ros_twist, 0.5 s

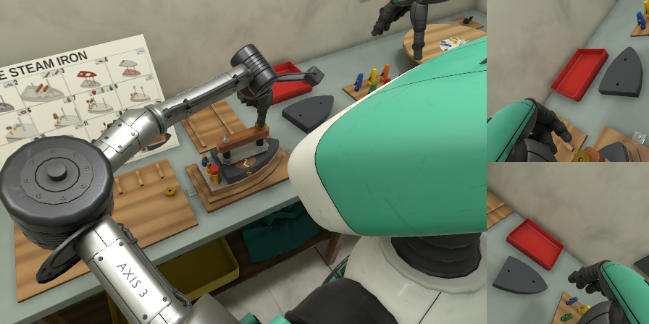R 381 -416 303, 0 0 -100, 98 -20 0, 96, tips 15 -12 123, 21 106 124, 4 106 125, -13 107 122, -28 104 102. L 499 -141 175, 4 -4 -100, -76 65 -6, 22, tips 15 -22 125, 15 -73 126, 6 -44 74, -10 -40 66, -22 -40 59. Base. Camera 73 240 655, 53 -40 -75, -63 -78 -2

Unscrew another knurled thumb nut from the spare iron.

right_twist: {linear: {x: 0.000, y: 0.000, z: 0.000}, angular: {x: 0.00, y: 0.00, z: 0.00}}
right_gripper: {position: 0.096}
right_thumb: {thumb_x: 0.000, thumb_y: 0.000, thumb_z: 0.000}
right_index: {index_x: 0.000, index_y: 0.000, index_z: 0.000}
right_middle: {middle_x: 0.000, middle_y: 0.000, middle_z: 0.000}
right_ring: {ring_x: 0.000, ring_y: 0.000, ring_z: 0.000}
right_little: {little_x: 0.000, little_y: 0.000, little_z: 0.000}
left_twist: {linear: {x: 0.004, y: 0.003, z: -0.039}, angular: {x: 0.02, y: -0.01, z: 0.00}}
left_gripper: {position: 0.022}
left_thumb: {thumb_x: 0.000, thumb_y: 0.000, thumb_z: 0.000}
left_index: {index_x: 0.000, index_y: 0.002, index_z: 0.000}
left_middle: {middle_x: 0.000, middle_y: 0.000, middle_z: 0.000}
left_ring: {ring_x: 0.000, ring_y: 0.000, ring_z: 0.000}
left_little: {little_x: 0.000, little_y: 0.000, little_z: 0.000}
cmd_vel: {linear: {x: 0.000, y: 0.000}, angular: {z: 0.000}}
